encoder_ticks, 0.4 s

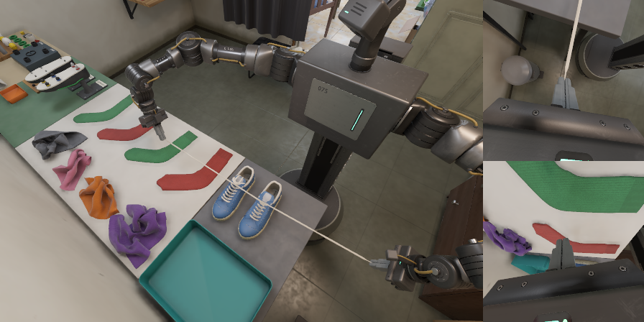R joints 104 68 -118 60 -70 39 -12, 512 -594 138, 20 44 -88, -96 -10 -26, 0. L joints 100 73 -106 121 -63 14 55, 415 359 130, 5 -41 -91, -100 -10 -1, 0. Torso joints 718. Base. Camera 767 147 920, -41 -39 -83, -65 76 -4
3230,2816,710,2734,1257,2490,1910,0,3187,2876,846,3421,1326,2202,2678,0,718,0,0,2048

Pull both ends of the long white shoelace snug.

3231,2807,697,2704,1250,2505,1888,0,3189,2885,847,3413,1318,2208,2662,0,718,0,0,2048
